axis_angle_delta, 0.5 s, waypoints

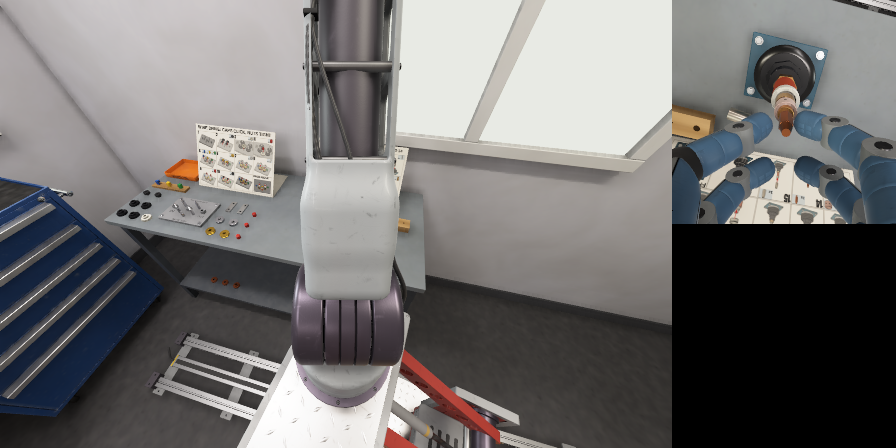R 390 -444 1051, 1 -1 -100, 91 41 0, 14, tips 18 -15 147, 18 15 147, -18 15 146, -18 -15 146. Base. Camera 160 117 1518, 28 -63 -72, -91 -41 0

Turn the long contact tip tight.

position: 1.1 1.0 0.0; rotation: 0.00 0.00 1.00 44.3; gripper: 1.5; index: 0.0 0.0 0.0; middle: 0.0 0.0 0.0; ring: 0.0 0.1 0.0
base: 0.0 0.0 0.0
